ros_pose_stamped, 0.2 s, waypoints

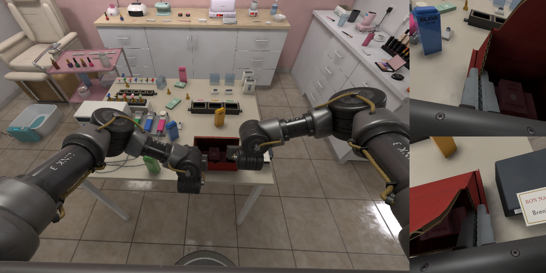R 560 -131 129, 68 -2 -73, -3 -100 -1, 2. L 563 53 117, 91 -1 -41, -1 -100 1, 2. Base. Camera 126 1 742, 63 1 -78, 2 -100 0
right_pose: {position: {x: 0.5596, y: -0.1308, z: 0.1294}, orientation: {x: 0.930, y: -0.017, z: 0.368, w: 0.002}}
right_gripper: {position: 0.0020}
left_pose: {position: {x: 0.5631, y: 0.0525, z: 0.1169}, orientation: {x: 0.839, y: -0.003, z: 0.544, w: 0.006}}
left_gripper: {position: 0.0020}
base: {forward: 0.0000, left: 0.0000, turn_left: 0.000}

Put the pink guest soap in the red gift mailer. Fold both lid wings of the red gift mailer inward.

right_pose: {position: {x: 0.5600, y: -0.1306, z: 0.1295}, orientation: {x: 0.930, y: -0.018, z: 0.366, w: 0.001}}
right_gripper: {position: 0.0034}
left_pose: {position: {x: 0.5632, y: 0.0530, z: 0.1167}, orientation: {x: 0.839, y: 0.000, z: 0.544, w: 0.009}}
left_gripper: {position: 0.0035}
